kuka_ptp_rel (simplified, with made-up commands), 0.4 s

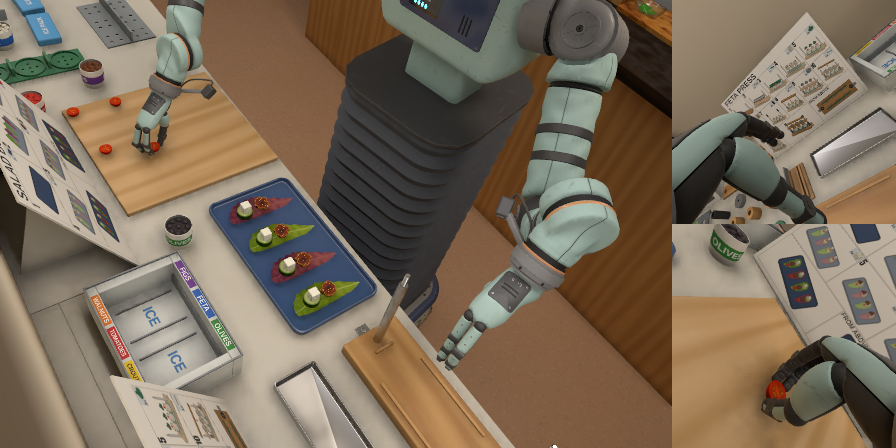R joints 51 68 -89 92 32 -28 81, 473 -335 27, 0 0 -100, 98 18 0, 18, tips 13 23 104, 18 53 106, 4 54 105. L joints 34 27 24 102 73 -133 41, 506 402 286, 0 0 -100, -100 0 0, 81, tips 13 10 103, 18 -89 104, 3 -90 105. Torso joints 342. Base. Camera 963 445 908, -55 -34 -76, -68 71 17

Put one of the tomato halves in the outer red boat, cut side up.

R: PTP_REL {A1 4.03, A2 3.17, A3 -2.37, A4 5.02, A5 2.88, A6 -1.59, A7 -0.24}
R: GRIP(2.7)
L: PTP_REL {A1 -0.21, A2 -0.09, A3 0.00, A4 -0.03, A5 -0.27, A6 0.37, A7 -0.32}
SET_torso({t1 1.4})
